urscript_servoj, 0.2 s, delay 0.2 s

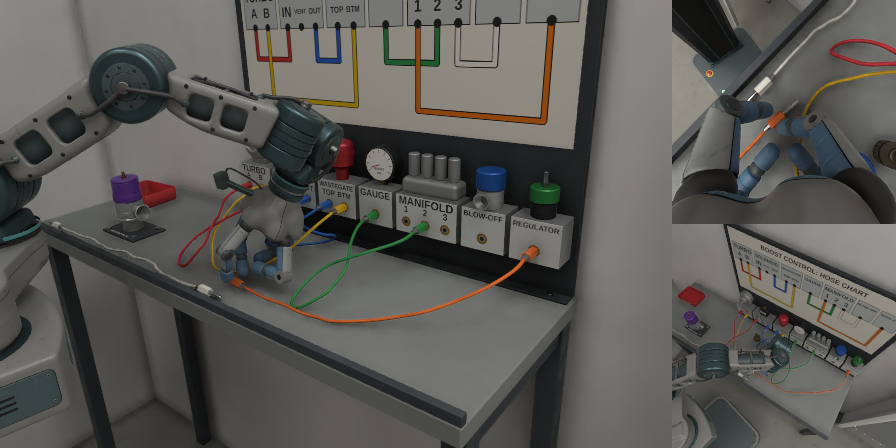R joints -58 95 55 67 -62 86 16, 461 4 23, -36 35 -86, 93 20 -31, 34, tips 0 -33 157, 1 0 151, 0 20 124, -21 0 124. Torso joints 564. Base. Camera 60 -771 431, 57 74 -36, 78 -63 -5
servoj([-1.0101, 1.6631, 0.9519, 1.1779, -1.0835, 1.5051, 0.2728])
rq_move(201)
set_thumb([0.000, -0.033, 0.157])
set_index([0.001, 0.000, 0.151])
set_middle([0.000, 0.020, 0.124])
set_ring([-0.021, 0.000, 0.124])
set_torso([0.564])
set_base([0.000, 0.000, 0.0000])

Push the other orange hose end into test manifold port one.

servoj([-1.0330, 1.7111, 0.9702, 1.1825, -1.0518, 1.4535, 0.2988])
set_middle([0.000, 0.021, 0.125])
set_ring([-0.020, 0.000, 0.124])
set_base([0.000, 0.000, 0.0006])
